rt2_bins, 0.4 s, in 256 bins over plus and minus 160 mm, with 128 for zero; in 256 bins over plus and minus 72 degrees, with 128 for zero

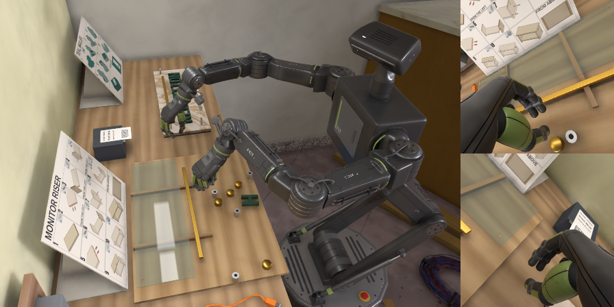R 650 -249 96, -10 -2 -99, 97 23 -10, 18, tips 15 30 124, 24 63 126, 7 64 126, -10 40 66, -22 39 59. L 577 46 99, -9 -3 -100, -97 -24 10, 19, tips 15 -30 124, 24 -63 125, 7 -64 125, -10 -40 66, -22 -38 59. Base. Camera 684 928 984, -15 -75 -65, -98 19 1

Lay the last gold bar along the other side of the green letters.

0 124 124 130 128 128 128 205 128 128 128 128 128 128 128 128 128 128 128 128 128 128 128 124 124 131 128 127 128 206 128 128 128 128 128 128 128 128 128 128 128 128 128 128 128 118 158 130
